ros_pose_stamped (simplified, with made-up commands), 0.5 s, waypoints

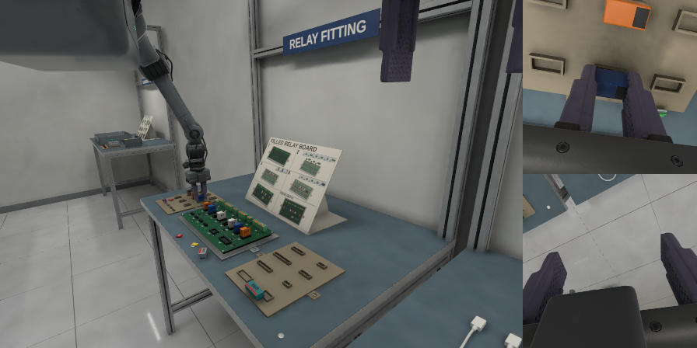R 329 -360 462, 0 0 -100, 0 -100 0, 94. L 228 637 26, 0 0 -100, 96 27 0, 28. Base. Camera 115 -525 443, 31 91 -28, 94 -34 -4
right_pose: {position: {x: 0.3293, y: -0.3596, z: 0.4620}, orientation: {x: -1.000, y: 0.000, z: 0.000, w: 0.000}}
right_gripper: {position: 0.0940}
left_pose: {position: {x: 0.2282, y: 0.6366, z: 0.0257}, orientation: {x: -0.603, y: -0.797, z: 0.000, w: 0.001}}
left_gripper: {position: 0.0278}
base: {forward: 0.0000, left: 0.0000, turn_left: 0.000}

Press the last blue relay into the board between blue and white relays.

left_pose: {position: {x: 0.2351, y: 0.5887, z: 0.0738}, orientation: {x: -0.604, y: -0.797, z: -0.001, w: 0.000}}
left_gripper: {position: 0.0000}
base: {forward: 0.0001, left: -0.0001, turn_left: 0.000}
